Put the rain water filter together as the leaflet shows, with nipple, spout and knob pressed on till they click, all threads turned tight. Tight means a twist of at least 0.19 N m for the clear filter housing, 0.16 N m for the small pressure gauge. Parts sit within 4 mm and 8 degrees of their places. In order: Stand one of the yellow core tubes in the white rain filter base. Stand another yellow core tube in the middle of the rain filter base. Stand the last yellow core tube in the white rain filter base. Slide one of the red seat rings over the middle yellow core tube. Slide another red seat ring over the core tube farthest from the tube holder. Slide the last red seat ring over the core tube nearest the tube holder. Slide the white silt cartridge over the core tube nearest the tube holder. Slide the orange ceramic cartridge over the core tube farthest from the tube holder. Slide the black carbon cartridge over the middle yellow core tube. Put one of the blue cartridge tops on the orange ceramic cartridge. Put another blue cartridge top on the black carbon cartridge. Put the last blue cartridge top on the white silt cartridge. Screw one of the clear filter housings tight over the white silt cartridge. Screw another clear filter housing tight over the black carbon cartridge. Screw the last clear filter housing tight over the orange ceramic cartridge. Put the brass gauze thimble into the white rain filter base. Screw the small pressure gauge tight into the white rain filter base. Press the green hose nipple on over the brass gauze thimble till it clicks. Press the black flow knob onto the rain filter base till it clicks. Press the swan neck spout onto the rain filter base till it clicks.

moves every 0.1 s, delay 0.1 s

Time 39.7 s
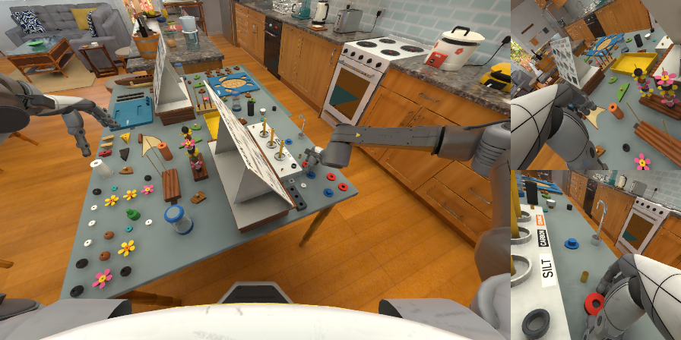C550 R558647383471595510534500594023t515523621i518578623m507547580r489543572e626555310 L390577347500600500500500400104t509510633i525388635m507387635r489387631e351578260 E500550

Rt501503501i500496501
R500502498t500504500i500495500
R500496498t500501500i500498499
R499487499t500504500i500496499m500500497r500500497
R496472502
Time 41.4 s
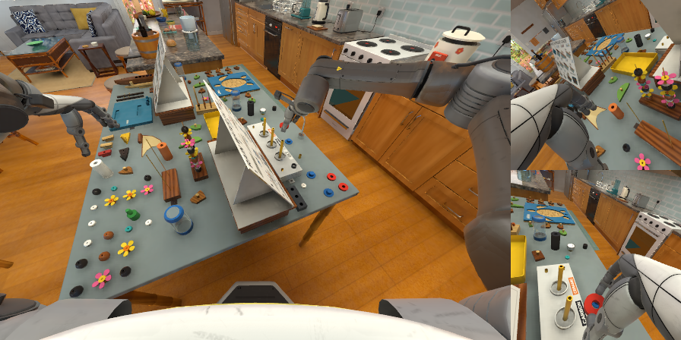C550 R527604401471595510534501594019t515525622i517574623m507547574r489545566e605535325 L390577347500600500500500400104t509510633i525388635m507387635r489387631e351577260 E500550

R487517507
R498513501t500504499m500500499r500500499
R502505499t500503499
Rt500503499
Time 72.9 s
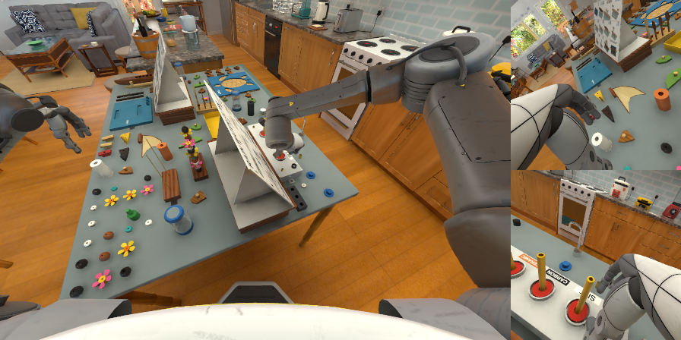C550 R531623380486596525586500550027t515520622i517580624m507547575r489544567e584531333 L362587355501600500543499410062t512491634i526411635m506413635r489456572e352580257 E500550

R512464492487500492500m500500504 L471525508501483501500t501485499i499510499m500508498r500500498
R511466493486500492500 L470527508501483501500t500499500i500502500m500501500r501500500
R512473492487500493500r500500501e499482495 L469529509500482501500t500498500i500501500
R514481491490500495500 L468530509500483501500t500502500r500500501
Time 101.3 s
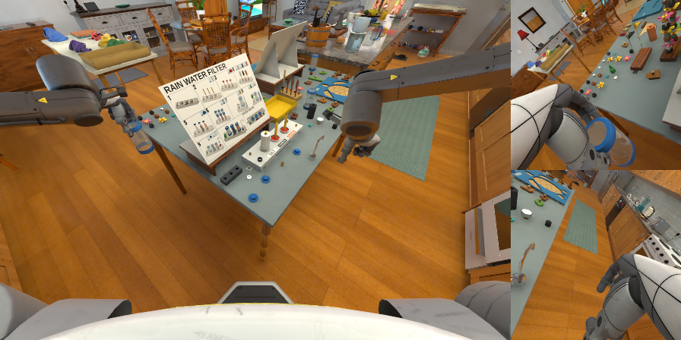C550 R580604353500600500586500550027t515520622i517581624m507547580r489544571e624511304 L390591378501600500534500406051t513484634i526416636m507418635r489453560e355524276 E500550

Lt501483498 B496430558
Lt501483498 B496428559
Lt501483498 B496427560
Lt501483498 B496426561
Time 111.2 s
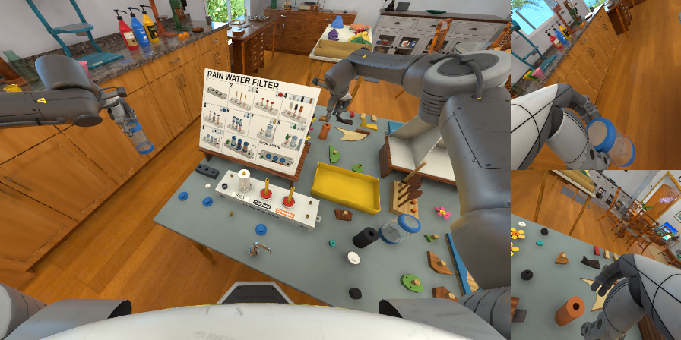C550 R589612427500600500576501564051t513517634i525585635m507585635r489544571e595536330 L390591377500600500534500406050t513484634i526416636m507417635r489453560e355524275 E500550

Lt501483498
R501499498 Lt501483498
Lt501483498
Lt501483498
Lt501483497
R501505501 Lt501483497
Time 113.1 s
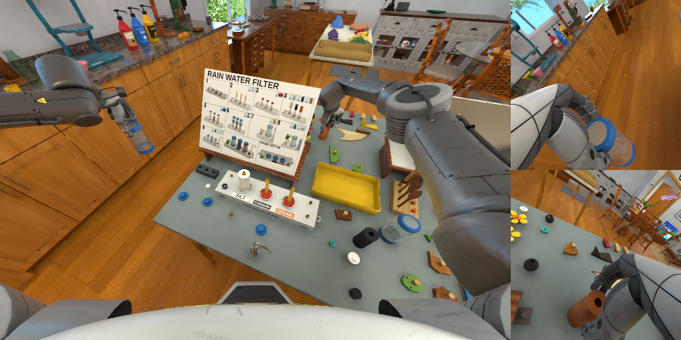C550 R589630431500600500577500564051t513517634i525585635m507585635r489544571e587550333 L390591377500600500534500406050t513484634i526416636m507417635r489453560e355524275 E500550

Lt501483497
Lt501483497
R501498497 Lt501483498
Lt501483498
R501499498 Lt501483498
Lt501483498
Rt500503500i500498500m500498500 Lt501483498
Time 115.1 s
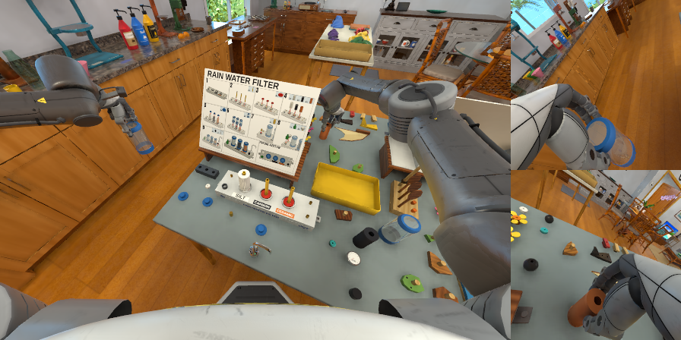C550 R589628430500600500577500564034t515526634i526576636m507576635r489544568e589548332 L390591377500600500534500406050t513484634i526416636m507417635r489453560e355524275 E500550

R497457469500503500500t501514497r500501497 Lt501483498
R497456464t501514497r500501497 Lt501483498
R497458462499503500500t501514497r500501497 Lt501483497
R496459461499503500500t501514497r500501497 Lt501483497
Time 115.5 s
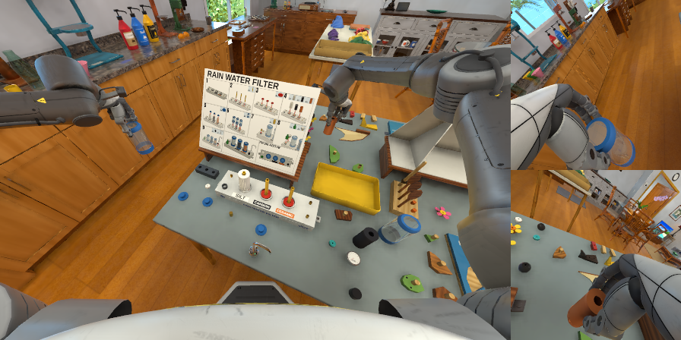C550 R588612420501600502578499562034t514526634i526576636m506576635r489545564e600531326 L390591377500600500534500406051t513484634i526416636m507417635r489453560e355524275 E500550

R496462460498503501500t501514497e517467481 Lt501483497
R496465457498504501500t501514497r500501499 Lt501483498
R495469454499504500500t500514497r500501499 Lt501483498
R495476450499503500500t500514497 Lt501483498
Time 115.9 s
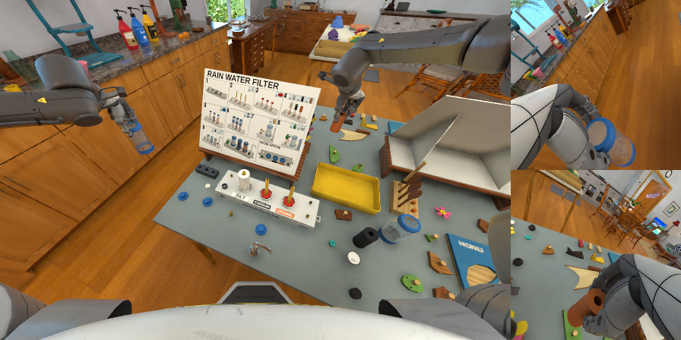C550 R586596403500600501581499558034t514526634i526576636m506575635r489546561e610516317 L390591377501600500534499406050t513484634i526416636m507417635r489453560e355524275 E500550

R495483448498503500500t500514497 Lt501483498
R495493447498504500500t500514497m501493498 Lt501483498
R494503447499504500500t500514497 Lt501483497
R494514448499503500500t500514497 Lt501483497
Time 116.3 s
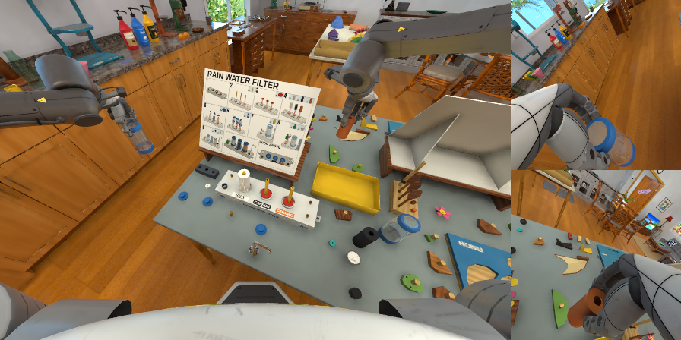C550 R584589382500600501584499554034t514526634i526576636m506576635r489546560e618508307 L390591377500600500534500406051t513484634i526416636m507417635r489453560e355524275 E500550

R495522452498503500500t500514497e508502494 Lt501483497
R497525460t500514497e504505499 Lt501483498
R497522470499502500500t500514497e502506502 Lt501483498
R498513483t500514497e500505503 Lt501483498
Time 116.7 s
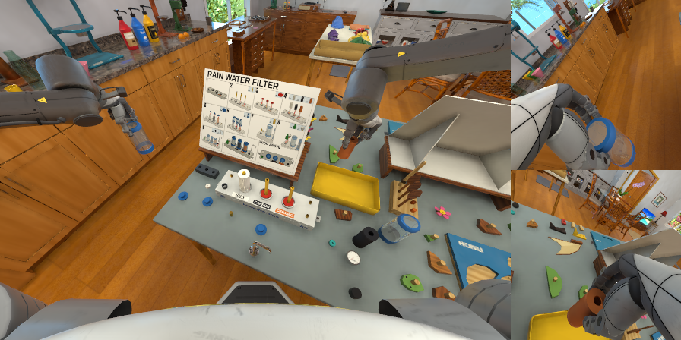C550 R581597362501600501586499551034t514526634i526576636m507576635r489546560e622508303 L390591378500600500534500406050t513484634i526416636m507417635r489453560e355524276 E500550

R500504494t500514497e499502502 Lt501483498
Rt500514497i499493498 Lt501483498
Rt500514497 Lt501483497
Rt500514497 Lt501483497
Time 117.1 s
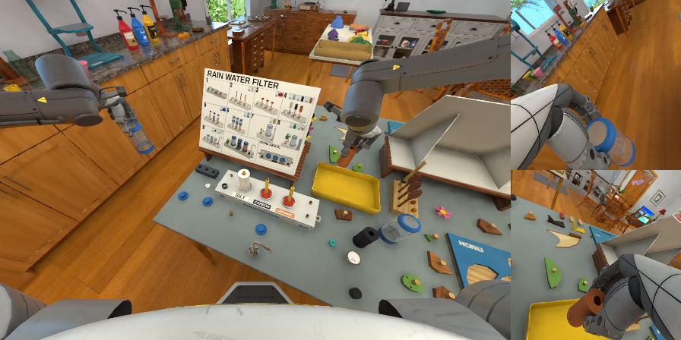C550 R581601358501600501587499550034t514526634i526576635m507576635r489546560e622509303 L390591378500600500534500406051t513484634i526416636m507417635r489453560e355524275 E500550

Rt500514497 Lt501483497
R500499499t500514497 Lt501483498
R500500499t500514497 Lt501483498
R500500499t500514497 Lt501483498
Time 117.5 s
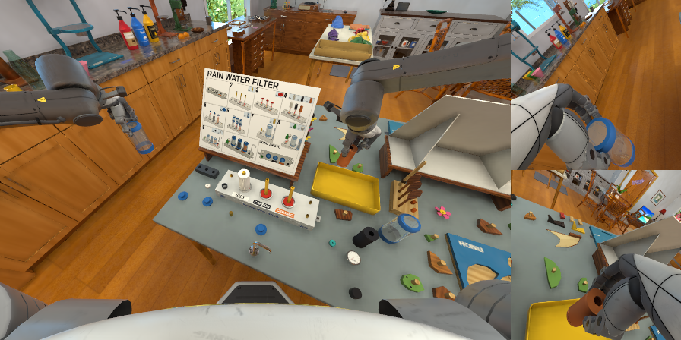C550 R581601358501600500587499550034t514526634i526576635m507576635r489546560e622509303 L390591378500600500534500406051t513484634i526416636m507417635r489453560e355524275 E500550

Rt500514497 Lt501483498
Rt500514497 Lt501483498
Rt500514497 Lt501483497
Rt500514497 Lt501483497 B495502500
Rt500514497 Lt501483497 B484508500
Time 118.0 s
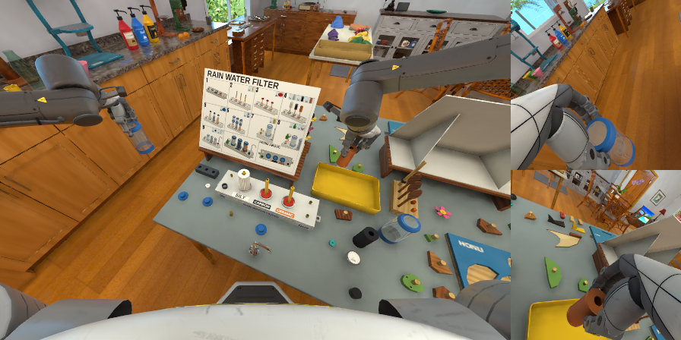C550 R581601358501600500587499550034t514526634i526576635m507576635r489546560e622509304 L390591377500600500534500406050t513484634i526416636m507417635r489453560e355524275 E500550

Rt500514497 Lt501483498 B470515500
Rt500514497 Lt501483498 B460520500
Rt500514497 Lt501483498 B458521500
Rt500514497 Lt501483498 B464519501
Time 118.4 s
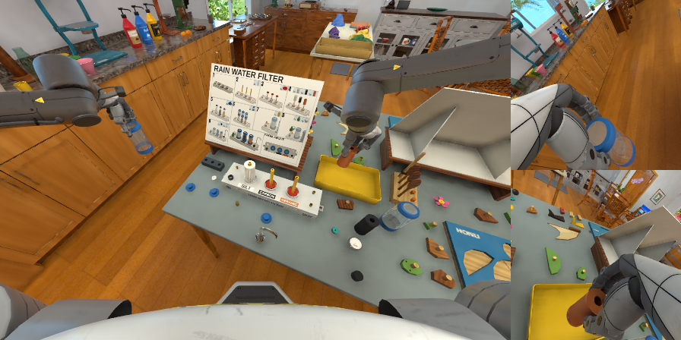C550 R581601357501600500587499550034t514526634i526576635m507576635r489546560e623509305 L389590377500600500534500406051t513484634i526416636m507417635r489453560e355524277 E500550

Rt500514497 Lt501483498 B477512501
Rt500514497 Lt501483497
R505504506499500501500t500514497 Lt501483497
Rt500514497 Lt501483497
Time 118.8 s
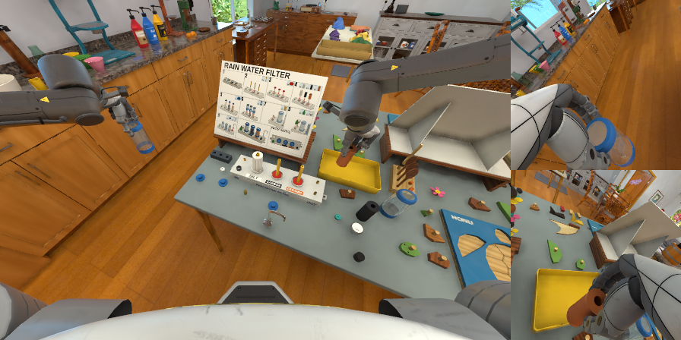C550 R581601359501600501587499550034t514526634i526576635m507576635r489546560e623510305 L390591379501600500534500406050t513484634i526416636m507417635r489453560e356525278 E500550

Rt500514497 Lt501483498
Rt501514497 Lt501483498
Rt501514497 Lt501483498
Rt501514497 Lt501483498
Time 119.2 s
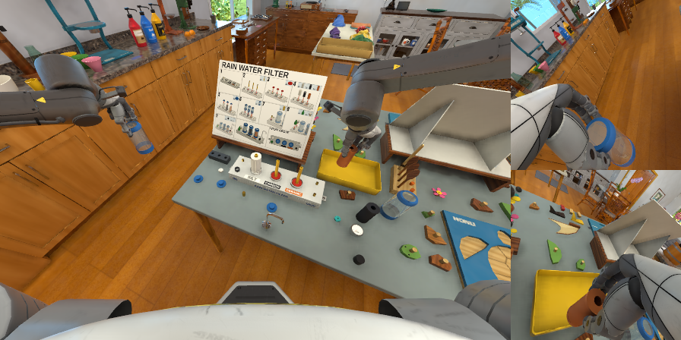C550 R581601358500600500587500550034t514526634i526576635m507576635r489546560e623509304 L390591377500600500534500406051t513484634i526416636m507417635r489453560e355524276 E500550

Rt501514497 Lt501483498
Rt501514497 Lt501483498
Rt501514497 Lt501483497
R496495497500498500500t501514497 Lt501483497
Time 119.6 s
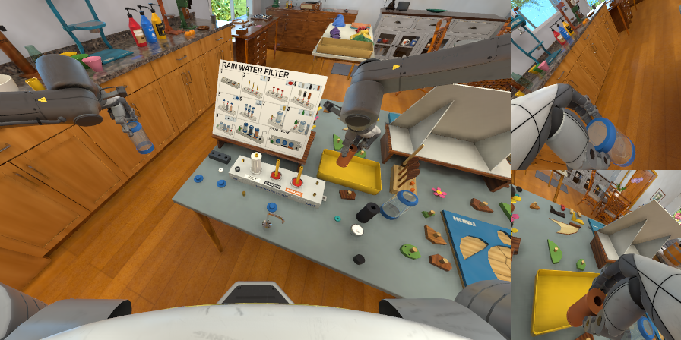C550 R581601358500600500587500550034t514526634i526576635m507576635r489546560e622509303 L390591377500600500534499406051t513484634i526416636m507417635r489453560e355524275 E500550

R485489495500493500500t501514497 Lt501483497
R475484493500489500500t501514497 Lt501483498
R469481492500485500500t501514497 Lt501483498
R466480492500482500500t501514497 Lt501483498
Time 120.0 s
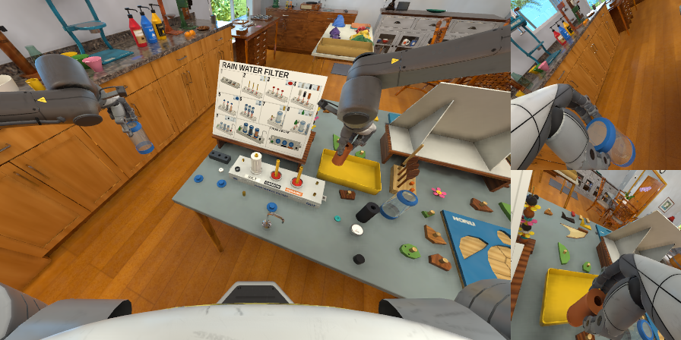C550 R573596357500600500580500560034t514526634i526576635m507576635r489546560e621507304 L390591378500600500534500406051t513484634i526416636m507417635r489453560e355524275 E500550

R466481492500480500500t501514497 Lt501483498
R467484491500480501500t501514497 Lt501483498
R466486491500481501500t501514497e490490503 Lt501483497
R465489491500481501500t501514497e486490506 Lt501483497
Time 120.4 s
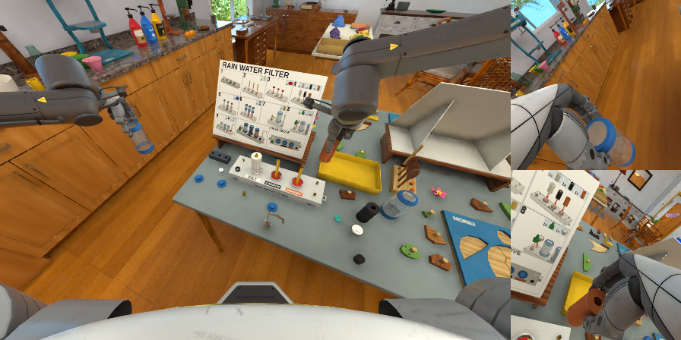C550 R558589353500600500559499580034t514526634i526576635m507576635r489546560e618503304 L390591378500600500534500406051t513484634i526416636m507417635r489453560e355524276 E500550

R461492491500481501500t501514497 Lt501483497
R463500491500483500500t501514497 Lt501483498
R473511493500489500500t501514497 Lt501483498
R485515495500494501500t501514497 Lt501483498m499507499
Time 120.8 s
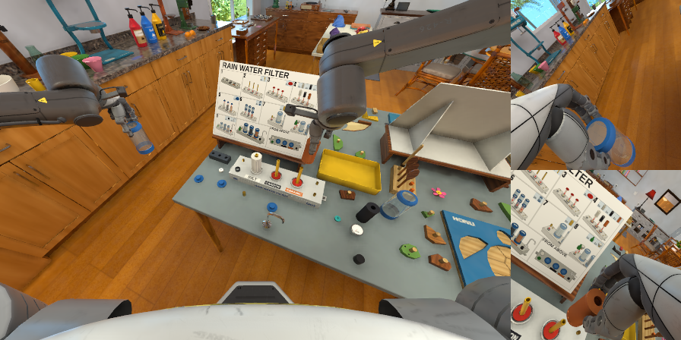C550 R543588350501600500537499593034t514526634i526576635m507576635r489546560e611499309 L390591378500600500534500406051t513484634i526416636m507417635r489453560e355524276 E500550

R496510497t501514497 Lt501483498
R501502498t501514497 Lt501483497
Rt501514497 Lt501483497
Rt501514497 Lt501483497
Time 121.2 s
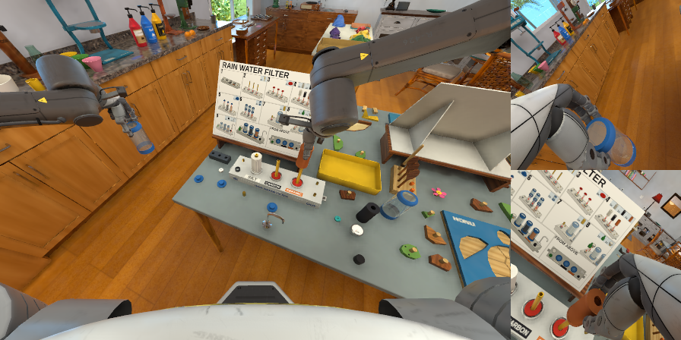C550 R540592349500600500534500594034t514526634i526576635m507576635r489546560e608502312 L390591377500600500534500406050t513483634i526416636m506417635r489453560e355524275 E500550

R501501499t501514497 Lt501483497
R502504498t501514497 Lt501483497
R503507497t501514497 Lt501483497
R503507497t501514497 Lt501483497
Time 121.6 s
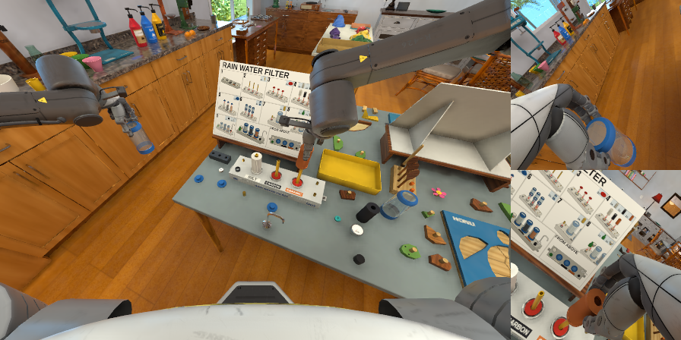C550 R540593349500600500534500594034t514526634i526576635m507576635r489546560e608502312 L390591378500600500534500406050t513483634i526416636m506417635r489453560e355524275 E500550

R502505498500500499500t501514497 Lt501483497
R501504498t501514497 Lt500483497
R501506499t501514497 Lt500483497
R501509499t501514497 Lt500483498
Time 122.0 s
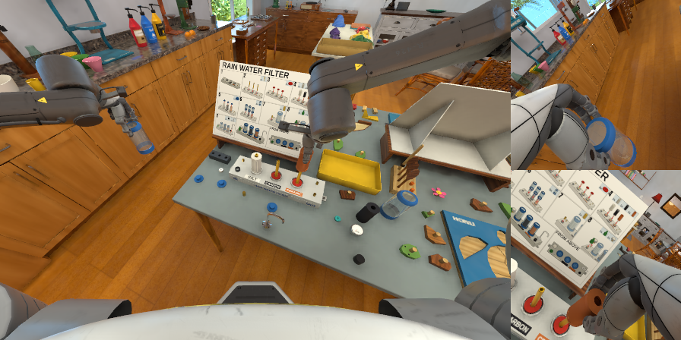C550 R541596349501600500534499594034t514526634i526576635m507576635r489546560e607503313 L390591378500600500534500406050t513483634i526416636m506417635r489453560e355524276 E500550

R501514499t501514497 Lt500483498
R501522499t501514497 Lt500483498
R501529499t501514497e492517513 Lt500483497
R501531499t501514497e492519513 Lt500483497
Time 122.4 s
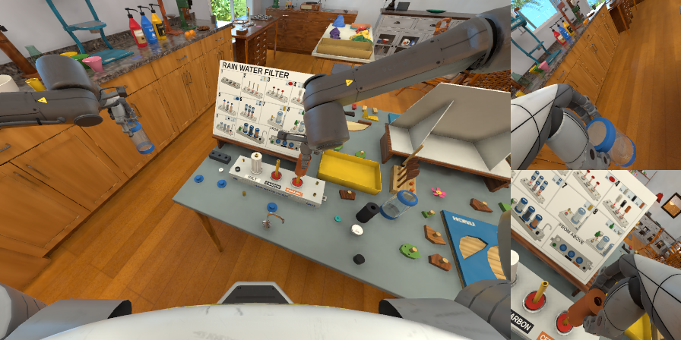C550 R541604349501600500534499594034t514526634i526576635m507576635r489546560e606508316 L390591378500600500534500406051t513483634i526416636m506417635r489453560e355524276 E500550

R500528499t501514497e493519512 Lt500483497
R501522498t501514497e495516509 Lt500483497
R501516498t501514497e497512507 Lt500483497
R501510498t501514497e497509505 Lt500483498
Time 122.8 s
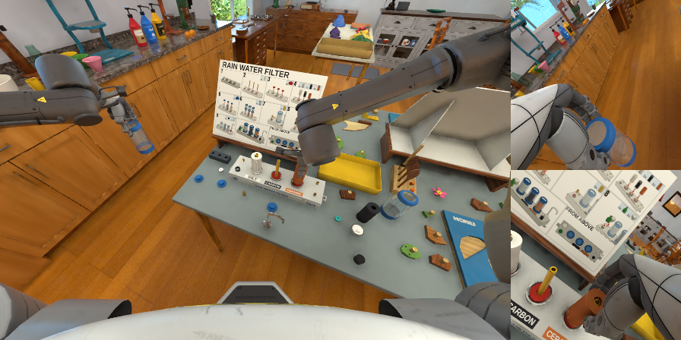C550 R541615348501600500534500594034t514526634i526576635m507576635r489546560e603515321 L390591377500600500534500406050t513483634i526416636m506417635r489453560e355524275 E500550

R501506499t501514497i498492498 Lt500484498
Rt501514497 Lt500484498m501507498
Rt501514497 Lt500483497
Rt501514497 Lt500483497
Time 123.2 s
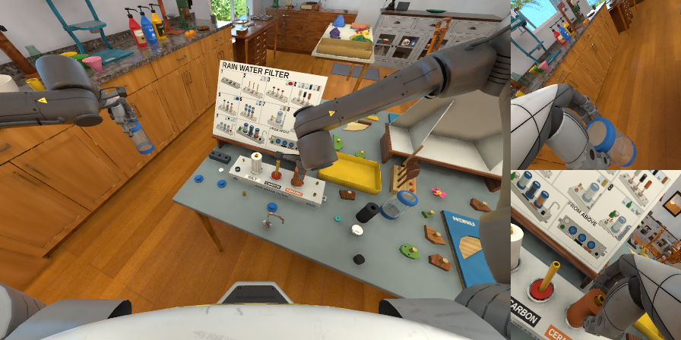C550 R541618349501600500534499594034t514525634i525576635m507576635r489546560e602517322 L390591377500600500534500406051t513484634i526416636m507417635r489453560e355524275 E500550

Rt501514497 Lt500483497
Rt501509498i500496499m500496499 Lt500483497
Rt500501500i500499500m500499500 Lt500483497
R501498499t500499500i500501500m500501500 Lt500483497
Lt500483497
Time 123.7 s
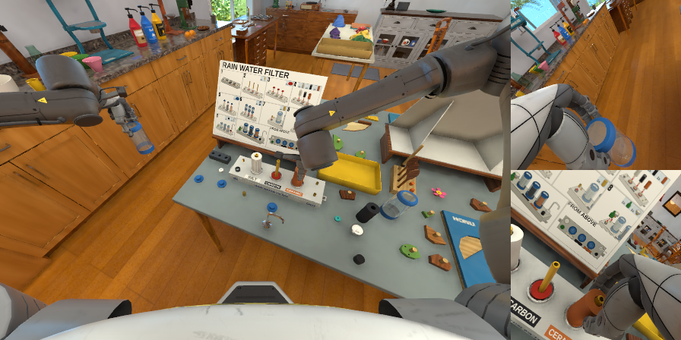C550 R541618349501600500534499594036t514524634i526576635m507576636r489546560e602517322 L390591377500600500534500406051t513483634i526416636m507417635r489453560e355524275 E500550

R501495499t500500499i500501500m500501500 Lt500483497
R501486499t500499500i500501500m500501500 Lt500483497
R507479495500499500500t499496500i500504500m500504500 Lt500483498
R523481486500495501500t499493500i500507500m500507500r500498504 Lt500483498
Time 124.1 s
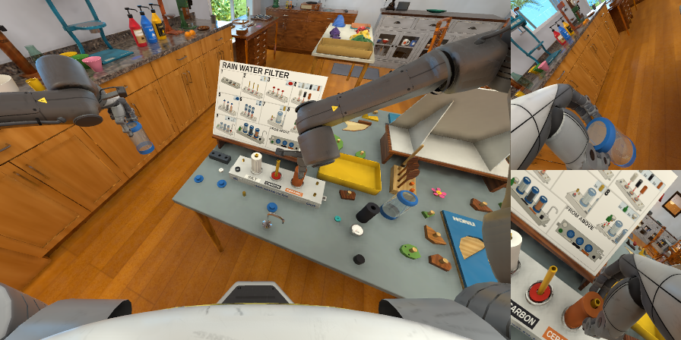C550 R541614348501600500534499594039t514523634i525578635m507578636r489546560e603516321 L390591377500600500534500406051t513483634i526416636m507417635r489453560e355524275 E500550

R538487478500492501500t499495500i500506500r500497507 Lt500483498
R546491474500490500500i500503500r500498508 Lt500483497
R547493473500489500500r500499506e550492446 Lt500483497
R546494473500488500500r500500504 Lt500483497
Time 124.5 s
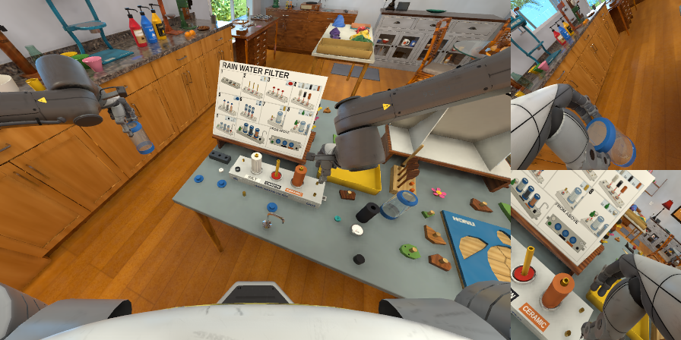C550 R557609340500600501521499598051t513517634i525584635m507584636r489543568e620511307 L390591377500600500534500406051t513483634i526416636m507417635r489453560e355524276 E500550

R546495474499488500500 Lt500483497
R546496474499488500500 Lt500483497
R546498473500488500500r500500501 Lt500483498m499507498
R547500473500488500500 Lt500483498
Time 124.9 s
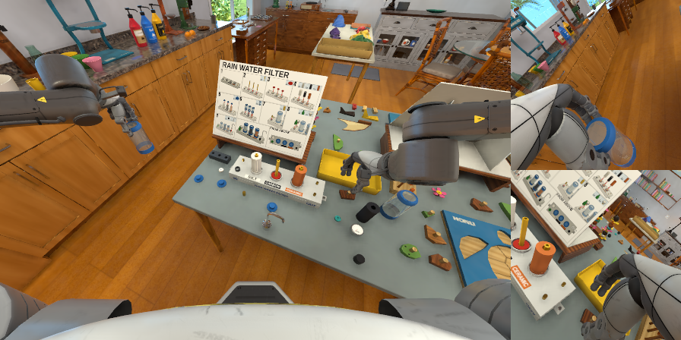C550 R576607329500600500503500600051t513517634i525584635m507584636r489543571e641511275 L390591378501600500534500406051t513483634i526416636m507417635r489453560e355524276 E500550

R547501473500488500500 Lt500483497
R546502474499489500500 Lt500483497
R541505477499491500500 Lt500483497
R527511486500494500500 Lt500483497
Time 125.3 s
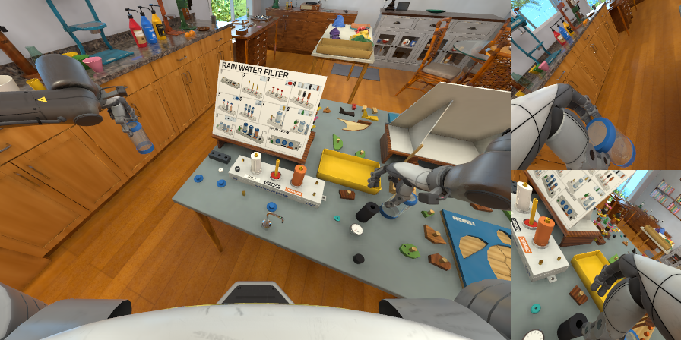C550 R595608318499600500487500599051t513517634i525584635m507584636r489543571e651521236 L389591378500600500534500406050t513483634i526416636m506417635r489453560e354524276 E500550

R512513494 Lt500483498
R503508499500498499500 Lt500483498
Lt500483497
Lt500483497
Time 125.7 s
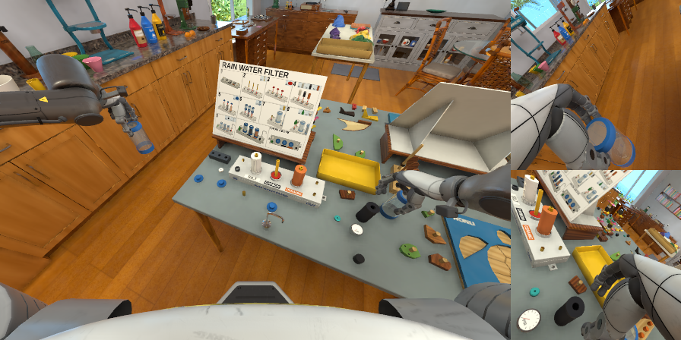C550 R601612316500600500482500598051t513517634i525584635m507584636r489543571e650523227 L390591378500600500534500406051t513484634i526416636m506417635r489453560e355524276 E500550

Lt500483497
Lt499483497
Lt499483497
Lt499483497
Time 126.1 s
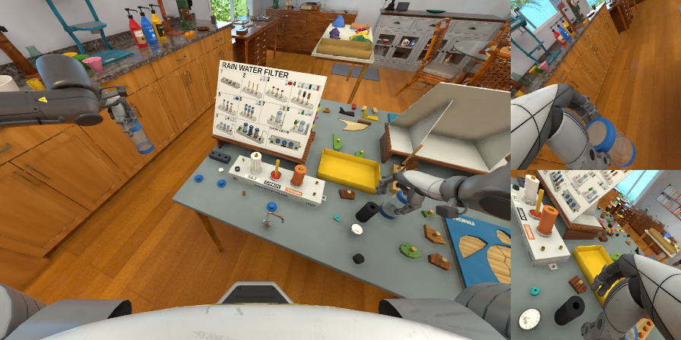C550 R600612316500600500482500598051t513517634i525584635m507584636r489543571e650523227 L389591378500600500534500406050t513483634i526416636m506417635r489453560e354524276 E500550

Lt499483498
Lt499483498
Lt499483497
Lt499483497
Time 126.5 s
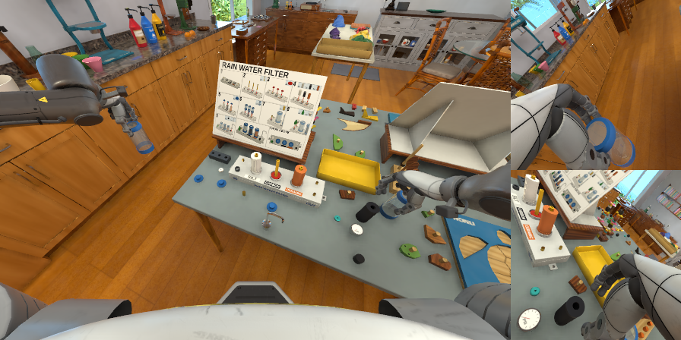C550 R600612316500600500482500598051t513517634i525584635m507584636r489543571e650523227 L390591378500600500534500406051t513484634i526416636m506417635r489453560e355524276 E500550

R499500499 Lt499483497
R496507502 Lt499483497
R493515504 Lt499483497
R492521505500501500500 Lt499483497
R493525504 Lt499483497
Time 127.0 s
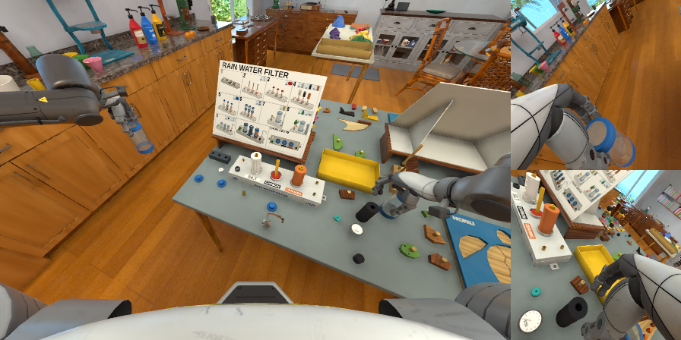C550 R599615317500600500482500598051t513517634i525584635m507584636r489543571e651522233 L389591378500600500534500406050t513483634i526416636m506417635r489453560e355524277 E500550

R495525502500500500500 Lt499484497
R498522499 Lt499484497
R500518498500500500500 Lt499483498
R500513499e500503516 Lt499483498
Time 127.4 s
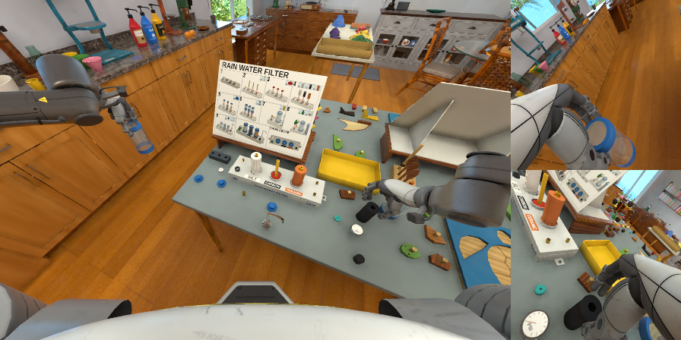C550 R597626318500600500482500598051t513517634i525584635m507584636r489543571e651520247 L390591378500600500534500406051t513484634i526416636m506417635r489453560e355524276 E500550

R500507499 Lt499483498
Lt499483497m501507498
Lt499483497
Lt499483497
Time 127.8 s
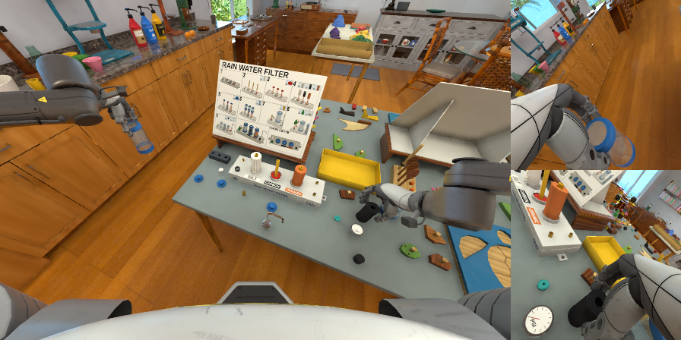C550 R597630318500600500482500598051t513517634i525584635m507584636r489543571e651521251 L389591378500600500534500406051t513484634i526416636m507417635r489453560e354524276 E500550

Rt500501500i500499500m500498500 Lt499483497
Rt501505500i500496500m500495500 Lt499483498
R500500499i500495500m500494500 Lt499484498
Rt501505500i500495500m500494500 Lt499484498
R500500499t501504500i500495500m500494500 Lt499483497
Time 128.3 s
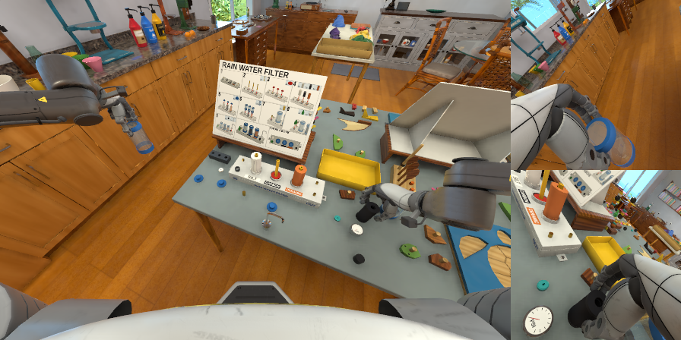C550 R597630318500600500482500598044t514520634i525581635m507580636r489543571e651521251 L390591378500600500534500406051t513484634i526416636m507417635r489453560e354524276 E500550

Rt501504500i500495500m500494500 Lt499483497
Rt500501500i500495500m500499500 Lt499483498
Rt500499500i500495500 Lt499483498
Ri500495500 Lt499483498
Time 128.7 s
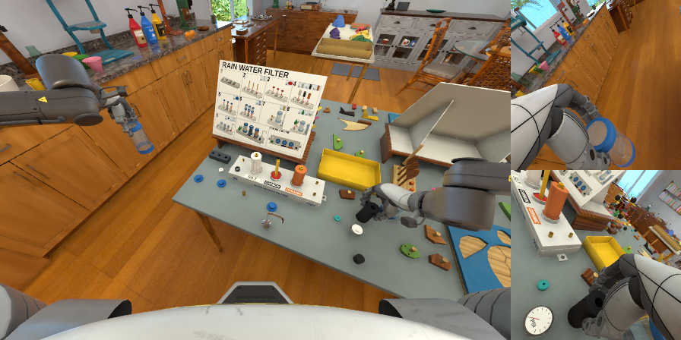C550 R597630318500600500482500598036t514523634i525575635m507576636r489543571e651521251 L390591378500600500534500406051t513484634i526416636m507417635r489453560e355524276 E500550

Rt501506499i500499500m499495499 Lt499483497
R500499499t501513498i499498499m499493498r500500497 Lt499483497
R497492501t501511498i499499499m500495498 Lt499483497
R492482504t501511498i500497499r500500497 Lt499483497
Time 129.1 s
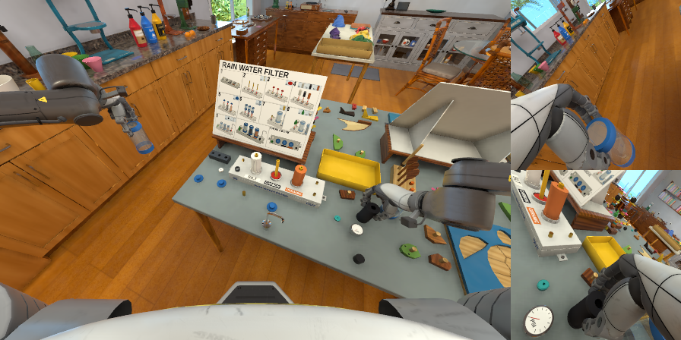C550 R597630318500600500482500598035t514523634i526573636m507574636r489543571e651521251 L390591378500600500534500406051t513484634i526416636m507417635r489453560e354524276 E500550

R481475509t501511498i500496499m500494498r500500497 Lt499483498
R469471515t501511498r500500497 Lt499483498
R462470518t501512498i499495499m499492498r500500497 Lt499483498
R460470520t501514498i499494499r500501497 Lt499483497
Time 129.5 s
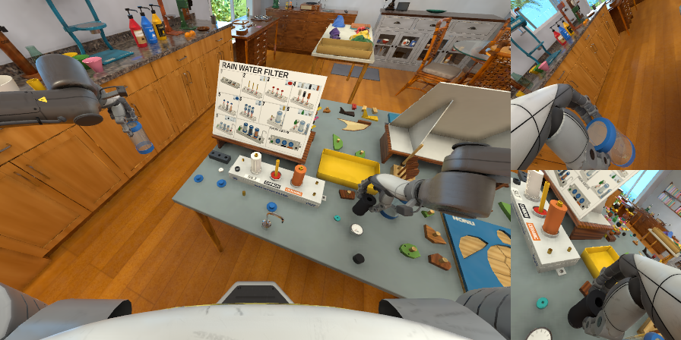C550 R589621323500600500482500598034t514524634i526574635m507575635r489543566e650519254 L389590378500600500534500406051t513484634i526416636m507417635r489453560e354524276 E500550

R460470520t501514497r500501497 Lt499483497
R461470519t501514497m500492497r500501497 Lt499483497
R461470518t501514497e479484543 Lt499483497
R461471519t501514497r500501498e476482543 Lt499483497
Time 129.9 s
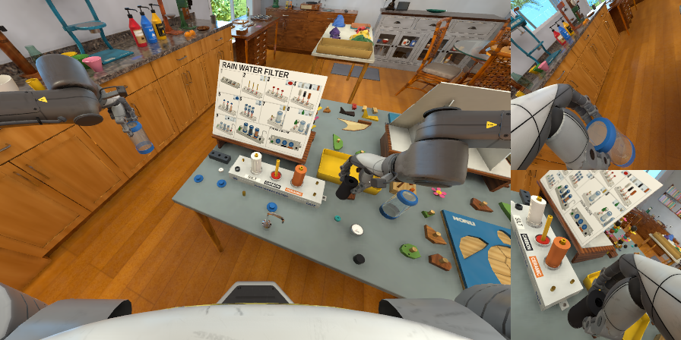C550 R572608331500600500482500598033t514524634i526574635m506575636r489545562e645515270 L390591378500600500534500406051t513484634i526416636m507417635r489453560e355524276 E500550

R460473520t500514497e472483543 Lt499483498m499507499
R459474520t500514497r500502499 Lt499483498
R458476521t500514497 Lt499483497
R458478521t500514497 Lt499483497m500507498
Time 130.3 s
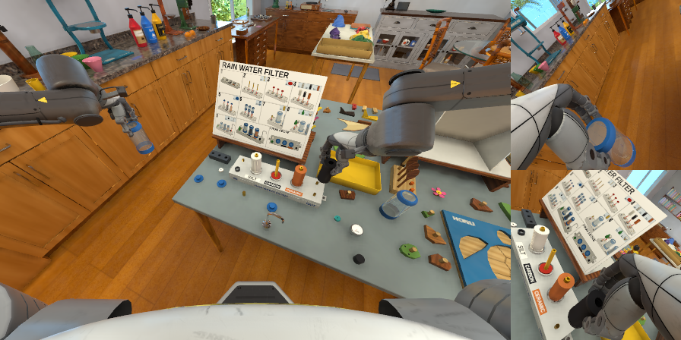C550 R555596340500600499482501598033t514524634i526574635m506575635r489546560e633507288 L390591378500600500534500406051t513484634i526416636m507417635r489453560e355524276 E500550

R457481521t500514497 Lt499483497
R456485522t500514497e460489536 Lt499483497
R455489523t500514497e457491535 Lt499483497
R456494522t500514497e457495532 Lt499483497
